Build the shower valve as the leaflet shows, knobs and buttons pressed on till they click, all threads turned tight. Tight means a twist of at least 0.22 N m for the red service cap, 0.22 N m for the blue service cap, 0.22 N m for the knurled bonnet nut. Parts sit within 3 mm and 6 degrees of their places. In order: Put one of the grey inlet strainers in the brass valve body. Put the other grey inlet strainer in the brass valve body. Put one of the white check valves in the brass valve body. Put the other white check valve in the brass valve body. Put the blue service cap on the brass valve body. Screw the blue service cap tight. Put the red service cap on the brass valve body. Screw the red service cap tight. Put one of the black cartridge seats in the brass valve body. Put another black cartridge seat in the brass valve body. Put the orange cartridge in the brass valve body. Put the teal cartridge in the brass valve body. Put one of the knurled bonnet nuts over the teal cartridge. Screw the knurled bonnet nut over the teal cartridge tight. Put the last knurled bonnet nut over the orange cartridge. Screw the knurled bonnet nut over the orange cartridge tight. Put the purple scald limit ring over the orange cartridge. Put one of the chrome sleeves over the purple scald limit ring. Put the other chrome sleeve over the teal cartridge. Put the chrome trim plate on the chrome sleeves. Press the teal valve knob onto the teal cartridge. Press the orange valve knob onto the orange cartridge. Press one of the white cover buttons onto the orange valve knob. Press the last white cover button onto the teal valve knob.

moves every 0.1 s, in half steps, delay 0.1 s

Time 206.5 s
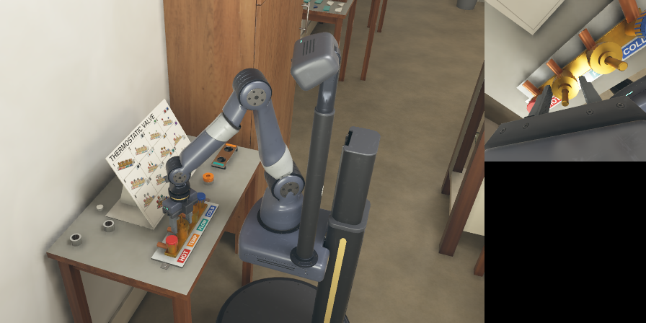C536 R457790553501600500557499582054e511668567

R502498500500382500500
R502498502500380500500
R502500502500380500500
R500500502500380500500
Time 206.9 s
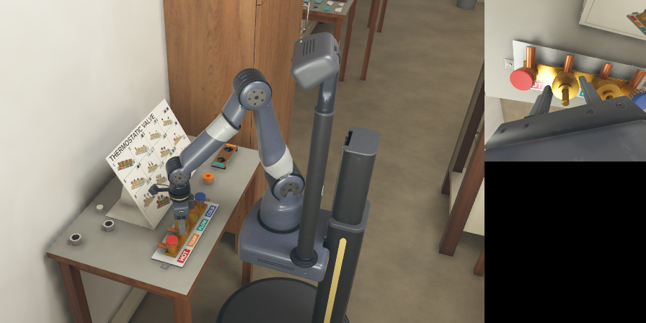C536 R457790553501600500473500596054e511668567

R500500502500380500500
R500498502498382500500
R502498502498382500500
R502500500500382500500
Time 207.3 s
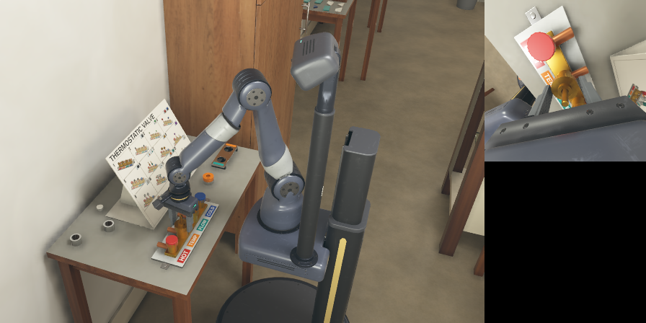C536 R457790553501600500408501539054e511668567

R502500500500380502500
R500498502500382502500
R500498502500384500500
R500500502500384500500
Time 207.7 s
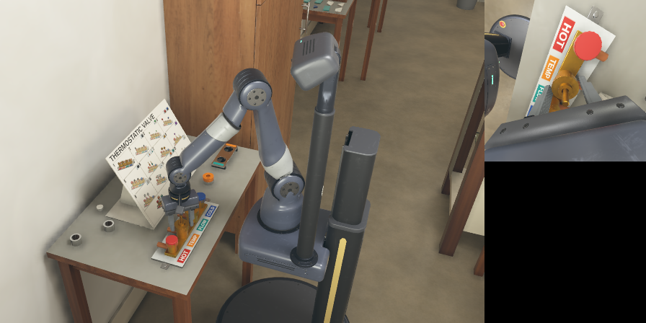C536 R457790553501600500413501451054e511668567

R502500502500384500500
R502498502500380500500
R500498500500390500500
R500500500500430500500
